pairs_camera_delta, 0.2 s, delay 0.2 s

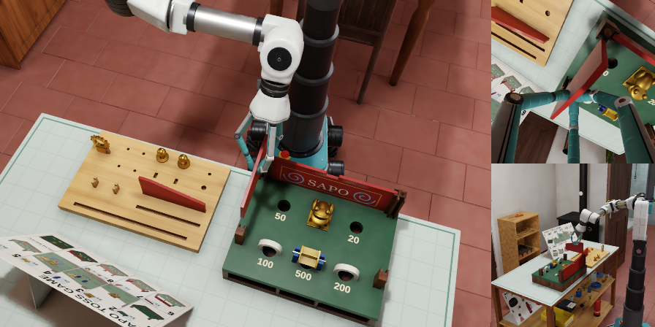R 28 10 1154, -15 78 61, 95 28 -13, 2, tips 0 -11 199, 3 4 199, -4 4 198. Base. Camera 1241, 2 -53 -85

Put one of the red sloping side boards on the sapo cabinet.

position x=-1 y=+9 z=+14 rotation rx=-0.3 ry=-0.1 rz=-0.4 grip=+26 thumb thumb_x=+0 thumb_y=+23 thumb_z=-9 index index_x=-26 index_y=-17 index_z=-14 middle middle_x=+24 middle_y=-15 middle_z=-13
